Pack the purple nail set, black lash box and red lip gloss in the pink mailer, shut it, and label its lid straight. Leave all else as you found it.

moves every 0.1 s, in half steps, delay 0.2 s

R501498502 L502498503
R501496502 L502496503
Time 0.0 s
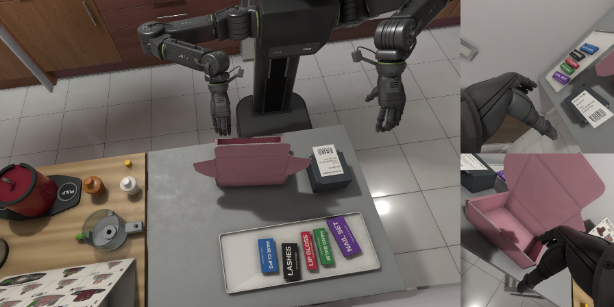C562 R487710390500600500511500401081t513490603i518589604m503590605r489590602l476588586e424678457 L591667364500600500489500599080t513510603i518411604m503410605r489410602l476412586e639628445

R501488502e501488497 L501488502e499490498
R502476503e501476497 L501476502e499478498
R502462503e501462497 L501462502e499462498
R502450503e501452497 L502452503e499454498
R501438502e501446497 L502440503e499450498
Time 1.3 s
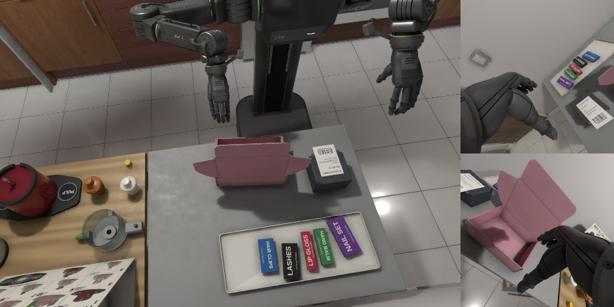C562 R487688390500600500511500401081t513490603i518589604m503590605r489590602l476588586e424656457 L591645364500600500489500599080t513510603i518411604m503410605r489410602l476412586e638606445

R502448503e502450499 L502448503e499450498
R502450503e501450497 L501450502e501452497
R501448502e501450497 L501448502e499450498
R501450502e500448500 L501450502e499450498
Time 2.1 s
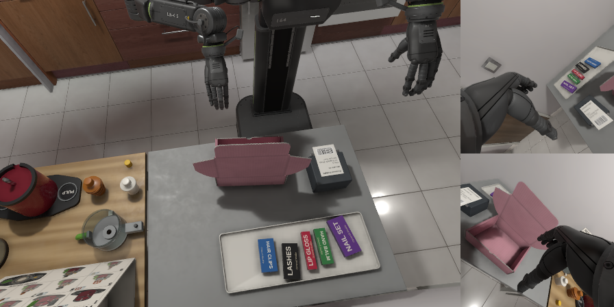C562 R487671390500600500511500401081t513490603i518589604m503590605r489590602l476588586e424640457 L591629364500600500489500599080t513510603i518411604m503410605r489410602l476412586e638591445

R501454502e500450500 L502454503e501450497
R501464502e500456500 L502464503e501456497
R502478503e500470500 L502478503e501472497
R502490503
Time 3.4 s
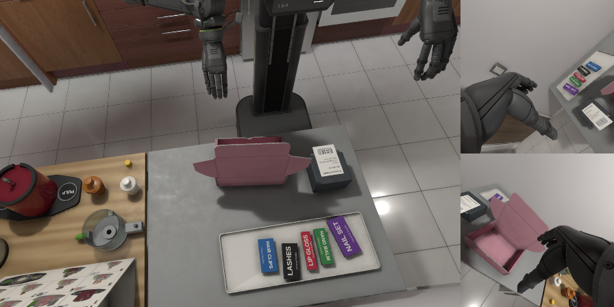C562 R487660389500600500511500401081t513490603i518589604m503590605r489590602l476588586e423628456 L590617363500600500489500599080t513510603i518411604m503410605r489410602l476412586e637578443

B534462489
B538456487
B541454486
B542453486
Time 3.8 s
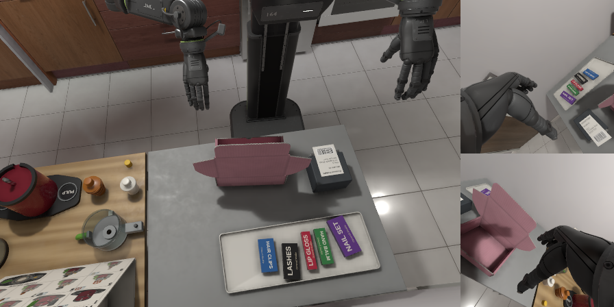C562 R469660375500600501508501400081t513490603i518589604m503590605r489590602l476588586e408628445 L572618346500600500492500600080t513510603i518411604m503410605r489410602l476412586e622578425

B540455487
B536459488
B530466490
B523475492
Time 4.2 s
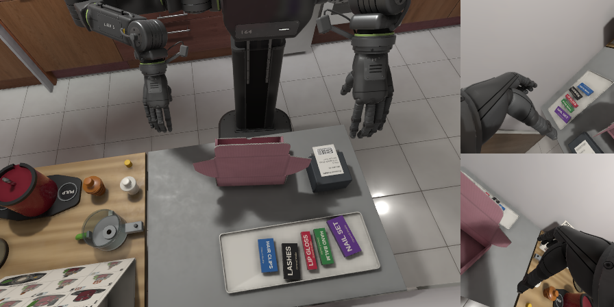C562 R447660360500600501504501400081t513490603i518589604m503590605r489590602l476588586e389628432 L548618326500600500496500600080t513510603i518411604m503410605r489410602l476412586e602578404

B514485495
B507494498
B508500500
B517501501
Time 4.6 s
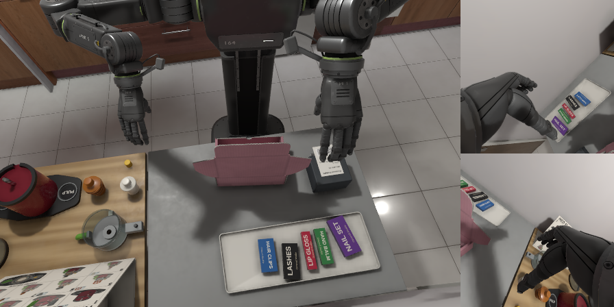C562 R438660354500600501502501400081t513490603i518589604m503590605r489590602l476588586e381628427 L538617319500600500498500600080t513510603i518411604m503410605r489410602l476412586e595578396

B528500500
B538500500
B546500500
B551500500
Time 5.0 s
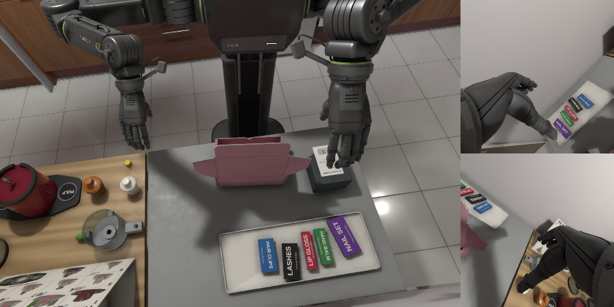C562 R439660344500600500502500400081t513490603i518589604m503590605r489590602l476588586e382628416 L540617310500600500498500600080t513510603i518411604m503410605r489410602l476412586e594578385

B553500500
B553500500
B550500501
B544500500
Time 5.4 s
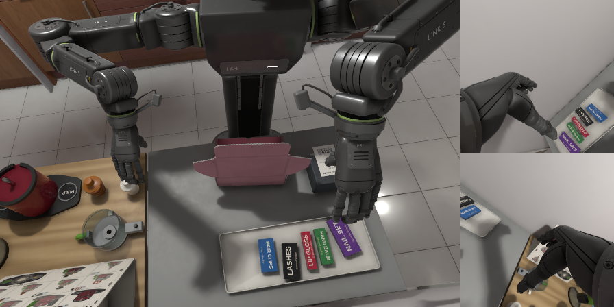C562 R439660324500600501502501400081t513490603i518589604m503590605r489590602l476588586e382628400 L540618289500600500498500600080t513510603i518411604m503410605r489410602l476412586e595578368

B537500500
B528500500
B517500500
hold
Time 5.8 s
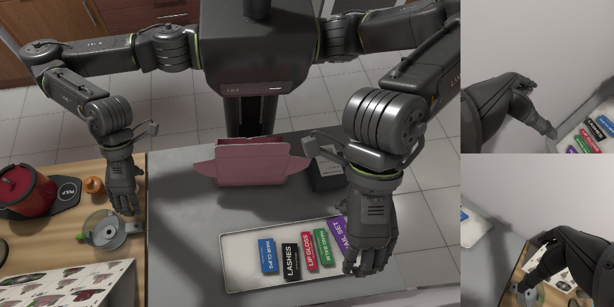C562 R440660306500600501502501400081t513490603i518589604m503590605r489590602l476588586e383628381 L541618271500600500498500600080t513510603i518411604m503410605r489410602l476412586e595578350

hold
hold
hold
hold
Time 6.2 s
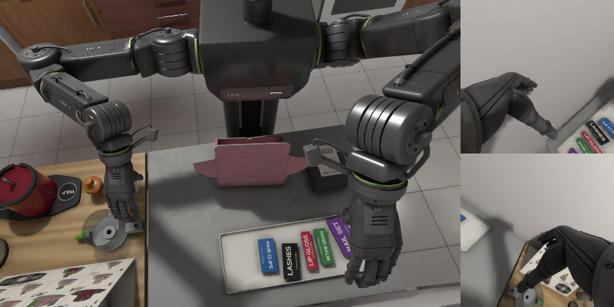C562 R440660304500600500502500400081t513490603i518589604m503590605r489590602l476588586e383628377 L541617270500600500498500600080t513510603i518411604m503410605r489410602l476412586e596578346

hold
hold
hold
R520508501500492500500t500501500i500499500m500499500r500499500l500499500 L512514514500506500500t500499500i500501500m500501500r500501500l500501500
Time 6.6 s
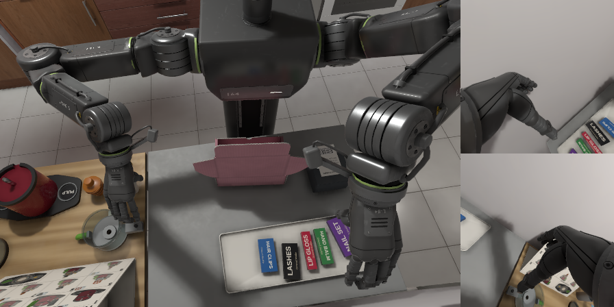C562 R440660303500600501502501400081t513490603i518589604m503590605r489590602l476588586e383628377 L541618268500600500498500600080t513510603i518411604m503410605r489410602l476412586e595578345

R539520493500484500500t500506501i500494501m500493500r500493500l500495503 L525536519500514500500t500496501i500505501m500505500r500505500l500503502
R565538486500472500500t500511501i500488501m500488500r500488500l500492504 L543568529500524500500t500496501i500506501
R585548479500464500500t500510501i500487501m500488500r500488500 L558588536500532500500t500492501i500507501m500505500r500505500
R598554481500458500500t500506500i500495500m500495500r500495500l501493503 L564598546501538502500i500505500m500505500r500505500l500503501e592558530
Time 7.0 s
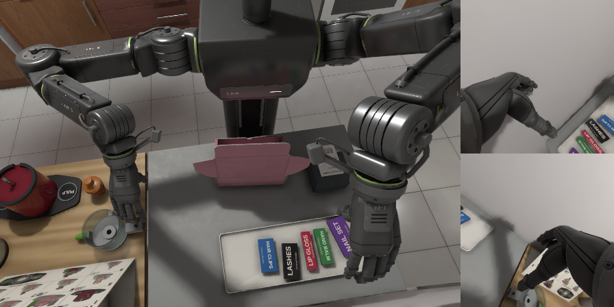C562 R443662303500600501508501400079t513493604i518585605m503586605r490586602l476585587e383627375 L543621271500600500502500600080t513508604i518414605m503413605r490413602l476414587e598579346

R600556481500456500500t500505500i500497500m500495500r500496500l500498501 L565602550501540502500t500497500i500501500m500501500r500505500l500504502
R598558481499456498500t500506500i500498500m500498500l500497501 L563602552500540500500t500490501i500505500m500503500
R598558481499456498500t501518500i500491500m500494500 L562604550500538500500t500499500i500501500
R597558479499456498500t500504500i500499500m500499500e546506414 L561604548500538500500t500492500i500504500m500503500e576596538
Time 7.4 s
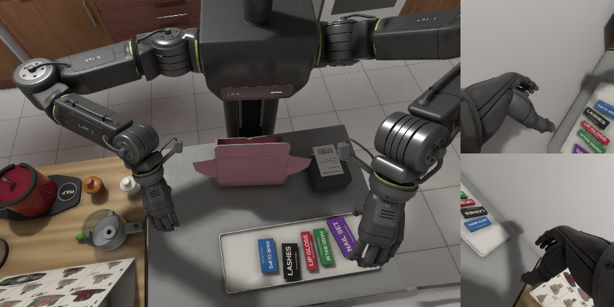C562 R460672299499600501533501406061t513503604i518576606m503576605r490576602l477578591e387627362 L554639278500600500525500597070t513501605i518420605m503418605r490419602l476418589e614589351

R598558478497456499500t500497500e550508413 L563604547503538501500t500504499i500498500
R598558478499456498500l500499500e559512415 L564604549501540502500e563602552
R599558479499456498500e565518421 L564602549500540500500e554598555
R598560481499456498500l501500500 L564604549500540500500e543590558
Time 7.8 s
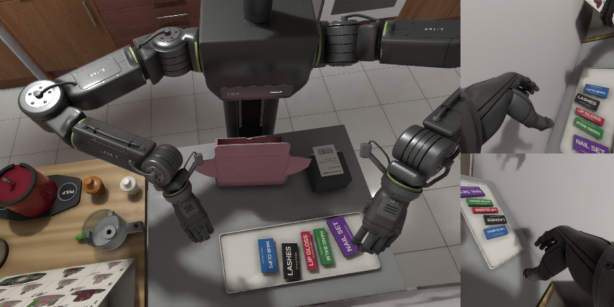C562 R479684294500600501560501420054t513507605i518573606m503574605r490575602l477576591e397628343 L566660287500600500550500587065t513499605i518421606m503420605r490420602l476419589e631609360

R597558479497456499500l500501500 L560604547502538499500
R595558477497456499500 L552610542502540499500
R595558477499456498500 L545614535500540500500
R595558477499456498500 L535620527500540500500
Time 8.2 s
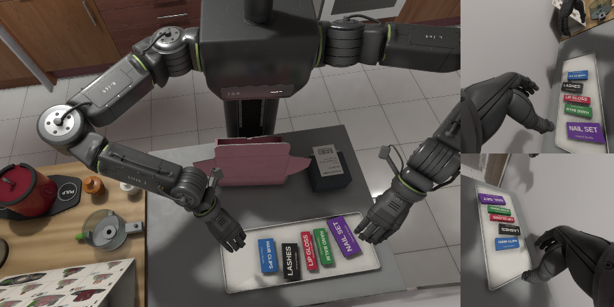C562 R497695290499600501579501439056t513505605i518574606m503574605r490575602l477576591e410632329 L577679295500600500569500572067t513501604i518421606m503420605r490420602l476419589e637623370

R595556477499456498500 L525622519499540498500
R595558477499456498500 L513626513499540498500
R595558477499456498500 L504626507499540498500
R595558477499456498500 L501622504500534500500
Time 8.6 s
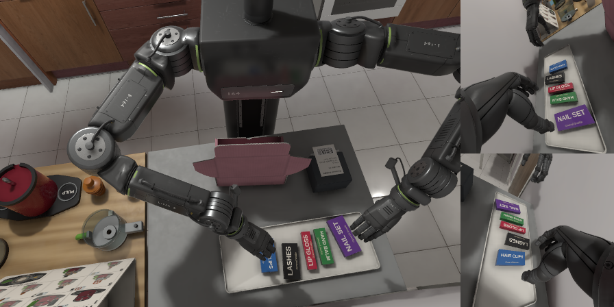C562 R512704287499600501591501459056t513505605i518574606m503574605r490575602l477576591e422636322 L582698299500600500583500556067t513501604i518421606m503420605r490420602l476419589e638628371

R595558477499458498500 L499614503500528500500
R588562480499460498500 L498602504499520498500
R577568485496466498500 L497590502497512499500
R554574491496476498500 L497570502497506499500e481532467
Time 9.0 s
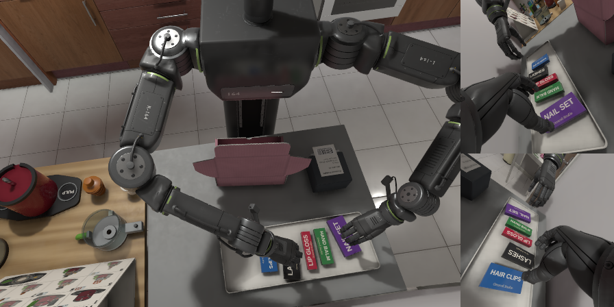C562 R531716282499600501599501488056t513505605i518574606m503574605r490575602l477576591e446648315 L582722299500600501593500537067t513501604i518421606m503420605r490420602l476419589e634637360

R533576495497484499500e569556514 L497550502e486524478
R514564496e548542514 L498526501
R503548498e532530512 L497510502
R498528501e517520508
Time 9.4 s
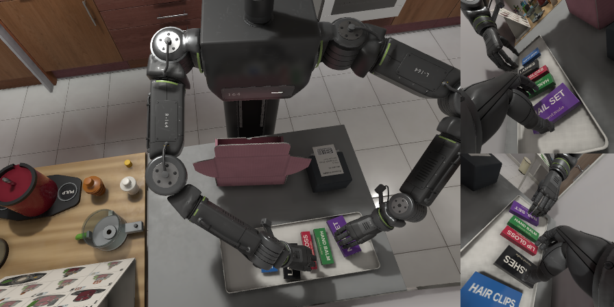C562 R539729280500600501600500500056t513505605i518574606m503574605r490575602l477576591e458659317 L582732299500600500594500534067t513501604i518421606m503420605r490420602l476419589e631642356

hold
hold
hold
hold
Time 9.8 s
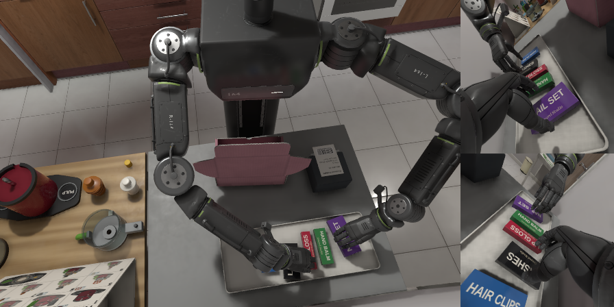C562 R539733280500600500600500500056t513505605i518574606m503574605r490575602l477576591e460661318 L582733299500600500594500534067t513501604i518421606m503420605r490420602l476419589e631642356

hold
R498496504
L498496504
R498496504
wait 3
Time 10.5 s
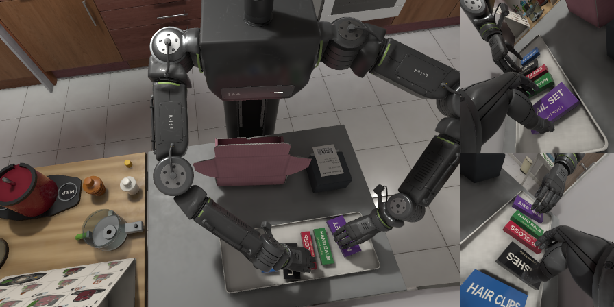C562 R539733280500600500600500500056t513505605i518574606m503574605r490575602l477576591e460661318 L582733300500600500594500534067t513501604i518421606m503420605r490420602l476419589e631642356

R497512502 L497510502
R495526503 L495524503
R493538504 L493538504
R495540503 L494542506
R495534503 L493536504
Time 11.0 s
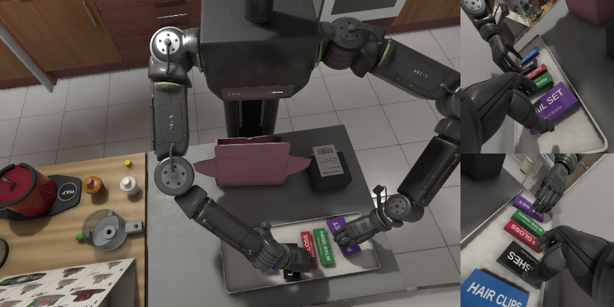C562 R538736280500600500600500500056t513505605i518574606m503574605r490575602l477576591e461663319 L582735300500600500594500534067t513501604i518421606m503420605r490420602l476419589e630644355

R498526504 L495526503500498500500
R497514502 L497514502
hold
R497504502500502500500
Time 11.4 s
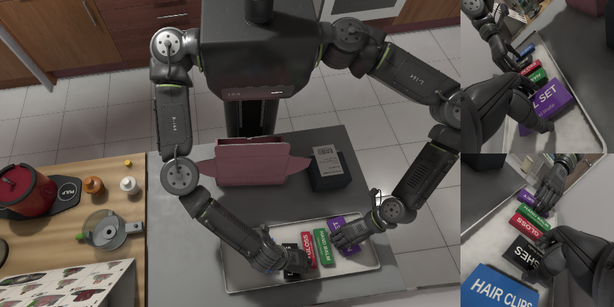C562 R538741281500600500600500500056t513505605i518574606m503574605r490575602l477576591e463666321 L581741300500600500594500534067t513501604i518421606m503420605r490420602l476419589e629647354

hold
hold
Rt500502500i500498500m500497501r500497500l500496501 Lt500496500i500502500m500503500r500503500l500501500
Rt500504500i500496500m500495500r500495500l500493501 Lt500494500i500504500m500505500r500505500l501503501
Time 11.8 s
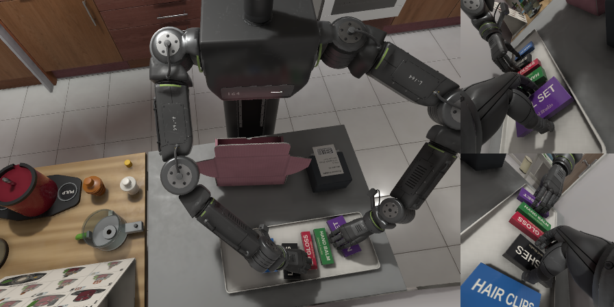C562 R538741281501600500600499499057t513505605i518574606m504575605r490575602l477576591e462667321 L581742300500600500594500535067t513501604i518421606m503420605r490420602l476419589e629648354

Rr500495500 Lt500494500i500504500m500505500r500505500l500502501
Rt500504500i500496500m500495500r500495500l500496500 Lt500494500i500504500m500505500r500505500l500506502
Rt500504500i500495500m500495500r500495500l500497500 Lt500494500i500504500m500505500r500505500l500510502
Rt500499500m500495500r500495500l500497500 Lt500495500i500504500m500505500r500505500l500508501
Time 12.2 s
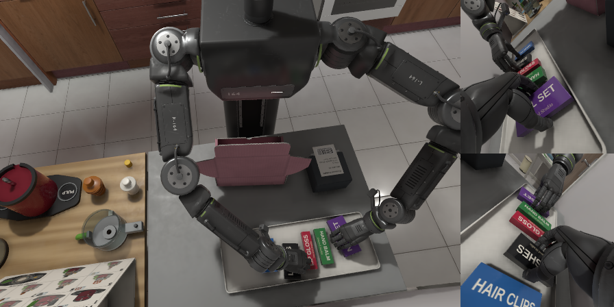C562 R538742280500600500600500499049t513508605i518570606m504570605r490570602l477569592e463667321 L581742300500600500594500535056t513495604i518425606m504426605r490425602l476422591e629648354

Ri500501500m500495500r500501500l500497500 Lt499500500i500504500m499500500r500505500l500505500
Rt500505500i500499500m500501500r500499500 Li500504500m500499500r500499500l500504500
Rt500512499i500497499m500501500r500499500 Lt500494500i500501500m500501500r500501500l500501500
Rt500515498i500494499m500500499 Lt501488500i500501500m500503500
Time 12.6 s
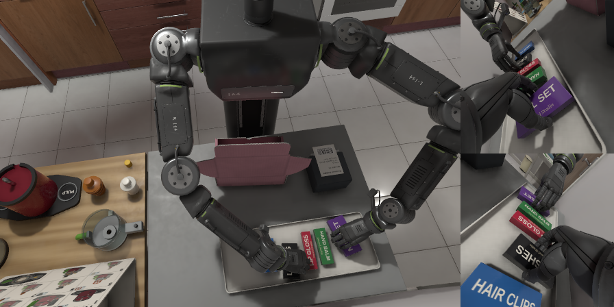C562 R538742281500600500600500499049t513506605i518568606m504567605r490568602l477566592e463667321 L581742300500600500594500535054t513495604i518428605m503428605r490429602l477431592e629648354

Rm500497499 Lt501484499i500504500m500504499
Ri500492499m500495499l500498500 Lt501486499l500499500
Rr500497499 Lt500487499i500507500m500505499
hold
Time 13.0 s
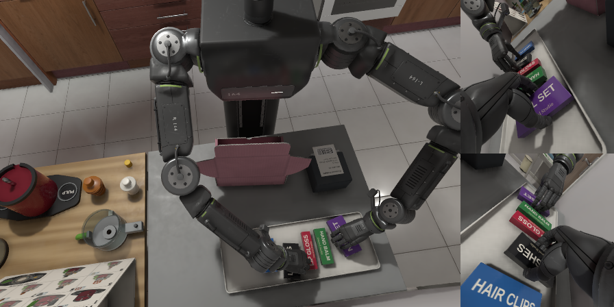C562 R538742281500600500600500499046t513510604i518568605m504568605r489568602l477564592e463667321 L581742300500600500594500535051t514492604i518427605m503428605r489428602l477431592e629648354

hold
R498478504 L499482503
R493458504 L499462503
R475442502e458462480 L499442506500506500500
R452440503e438458483 L498430508500510500500e517460511
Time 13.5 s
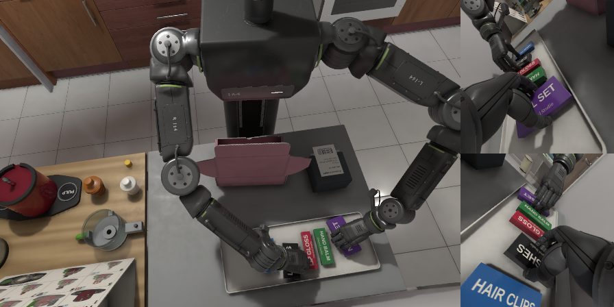C562 R538741281500600500600500499046t513509604i518567605m504568605r489567602l476564592e462667321 L581742300500600500594500535051t514492605i518428605m503428605r489428602l476431592e629647354

R420450503502498499500e417464491 L498426516500520500500
R395464505 L499424520500528500500
R381474505 L498430526500536500500
R375478504500498500500 L498434526500536500500
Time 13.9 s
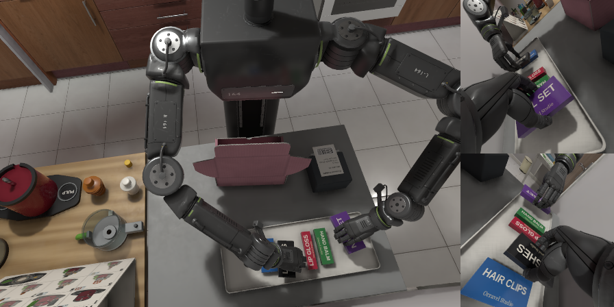C562 R529731281500600500600500499046t513509604i518567605m504568605r489567602l476564592e447659318 L581729302500600500596500527051t514492605i518428605m503428605r489428602l477431592e633639358

R374480505e402482527 L499448524500532500500
R374480505 L499460517502524499500t499488499m501505500
R374480505 L499476510502514499500
R372480503
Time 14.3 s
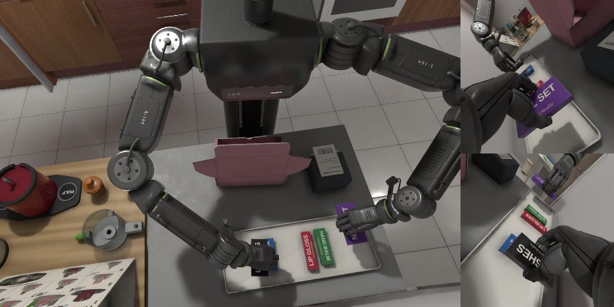C562 R510728281500600500600500500046t513509604i518567605m504568605r489567602l476564592e432656321 L581719305500600500600500509051t514492605i518428605m503428605r489428602l477431592e634637361

R372482503501498502500
R375480504e431482544
R375480504e438480541
R376480506500498500500t499513499i500493500e442480543
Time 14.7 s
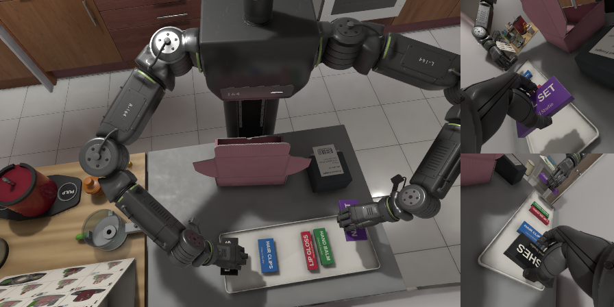C562 R485724281500600500600500501046t513509604i518567605m504568605r489567602l476564592e413653331 L581716306500600500600500503051t513492605i518428606m504428605r489428602l477431592e634636361

R376478506 L499498503
R379478509
R385478512
R398480513503498501500
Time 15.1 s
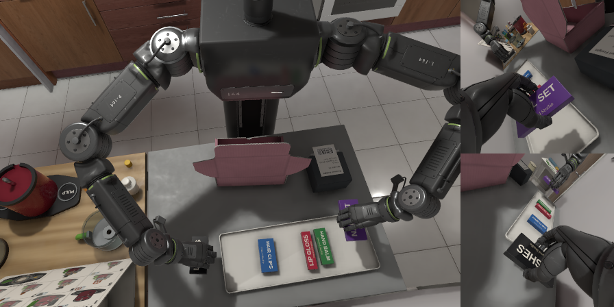C562 R466721282500600499600500502046t513509604i518567605m504568605r489567602l476564592e405650337 L581716306500600500600500503051t513492605i518428606m504428605r489428602l477431592e634636361

R421484512
R446488509
R473494506
R488496503
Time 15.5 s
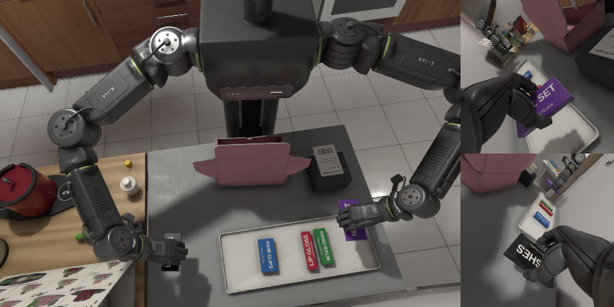C562 R448717284500600500600499503046t513509604i518567605m504568605r489567602l476564592e398648344 L581716306500600500600500503051t513492605i518428606m504428605r489428602l477431592e634636361

hold
hold
hold
hold
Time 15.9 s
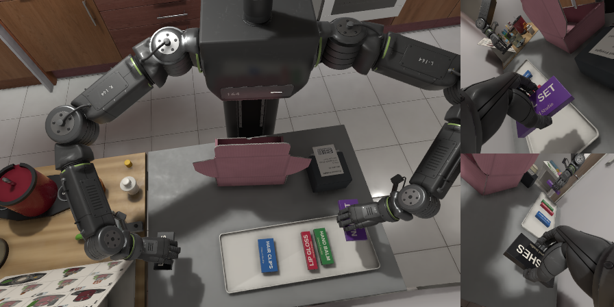C562 R444716284500600501600500503046t513509604i518567605m504568605r489567602l476564592e397648346 L581716306500600500600500503051t513492605i518428606m504428605r489428602l477431592e634636361

hold
R501500502
R504500502
L499500503
hold
R499500503
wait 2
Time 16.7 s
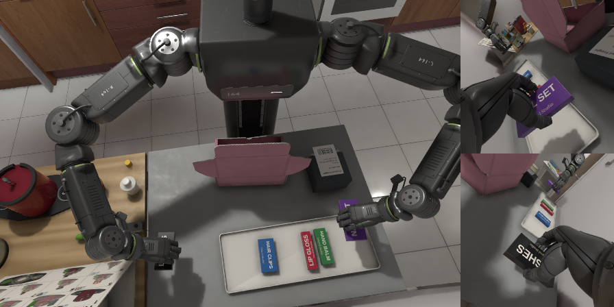C562 R444717284500600501600500503046t513509604i518567605m504568605r489567602l476564592e397648346 L581717306500600500600500503051t513492605i518428606m504428605r489428602l477431592e634636361

B496500500
B483500500
B467500501
B456500501
B452500501
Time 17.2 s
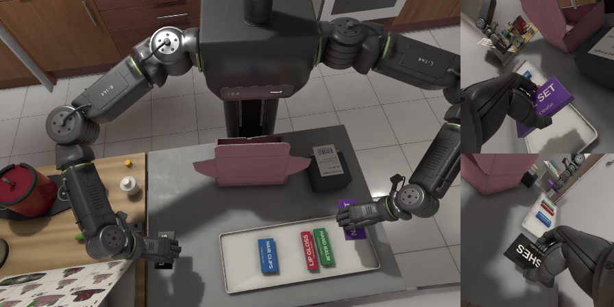C562 R444718287500600501600500503046t513509604i518567605m504568605r489567602l476564592e397648353 L581717309500600501600500503051t513492605i518428606m504428605r489428602l477431592e634636368

B457500501
R501502494500500500500 B471500501
B488500500
hold
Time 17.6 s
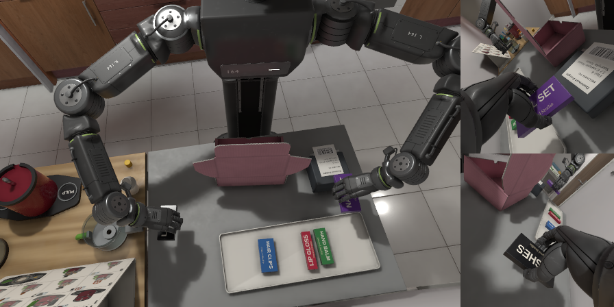C562 R444716307500600500600500503046t513509604i518567605m504568605r489567602l476564592e397648367 L581716330500600500600500503051t513492605i518428606m504428605r489428602l477431592e634636383

hold
hold
hold
hold
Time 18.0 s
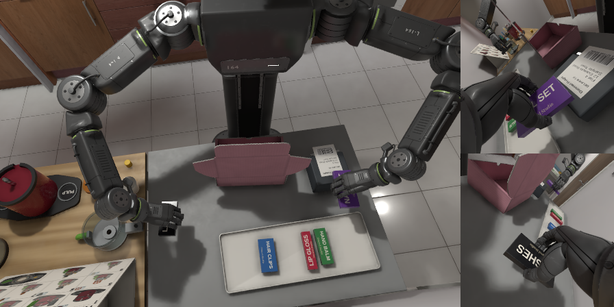C562 R444717307500600501600500503046t513509604i518567605m504568605r489567602l476564592e397648369 L581717330500600501600500503051t513492605i518428606m504428605r489428602l477431592e634636385

hold
hold
R499500503 L498500501
R498498523 L486498514
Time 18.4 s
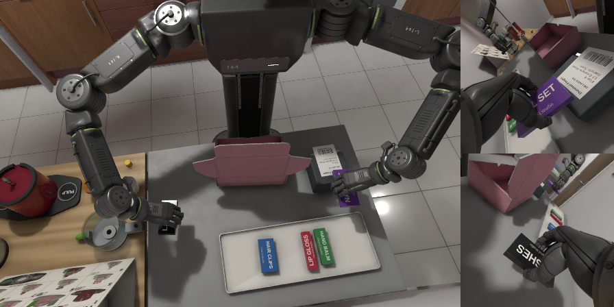C562 R444716309500600500600500503046t513509604i518567605m504568605r489567602l476564592e397648370 L581716331500600500600500503051t513492605i518428606m504428605r489428602l477431592e634636386

R497498550 L470498534
R496500584t501513499 L462498566
R494500610 L460498592
R495500626 L468496610
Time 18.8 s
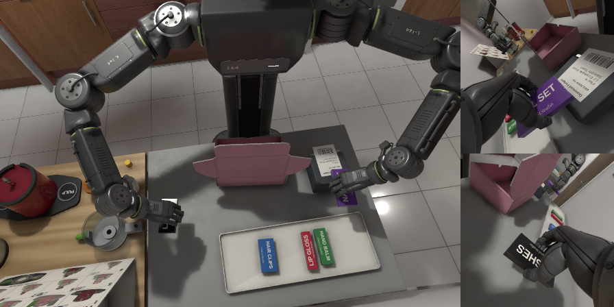C562 R444717311500600500600500503046t513509604i518567605m504568605r489567602l476564592e395647372 L579717333500600501600500503051t513492605i518428606m504428605r489428602l477431592e634636387

R497498632 L472494620
R500496633 L461494615
R504496632 L442494604
R519496626 L417496584
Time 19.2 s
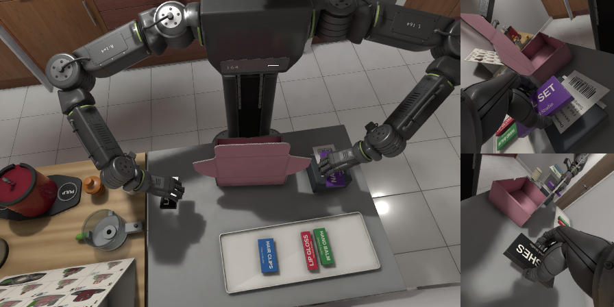C562 R443717332500600500600500503045t513509604i518567605m504567605r489567602l476564592e387643387 L573716350501600500600499503051t513492605i518428606m504428605r489428602l477431592e638636397

R540496618 L400498567
R568496601 L388500541
R593496585 L382504521
R612498560 L379506502
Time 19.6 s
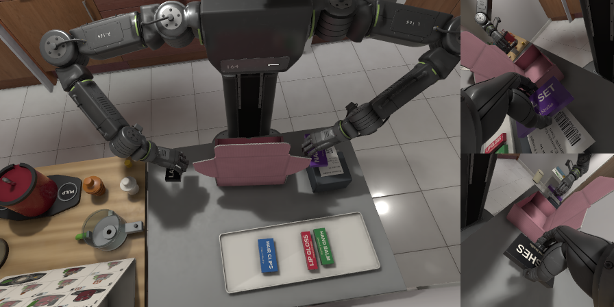C562 R446716354500600499600500503045t513509604i518567605m504567605r489567602l476564592e382637401 L560716366501600500600499503051t513492605i518428606m504428605r489428602l477431592e638637399

R622502539e518546433 L378508490
R626506517e535562405 L385508486
R628508501e548570391 L396508485
R623508493 L423506489
